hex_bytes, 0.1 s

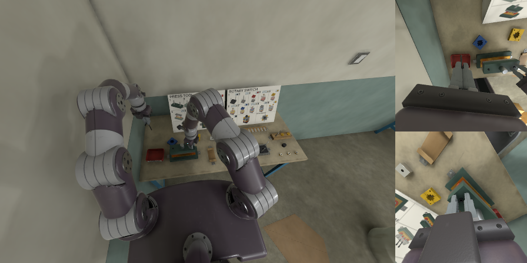R -38 764 413, 0 100 0, -44 0 -90, 18. L -299 614 493, 0 100 1, 98 1 -17, 4. Camera 892, 0 82 57, 100 0 0

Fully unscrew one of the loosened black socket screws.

8007FB7FF802801809FFF800800800800800800FFF
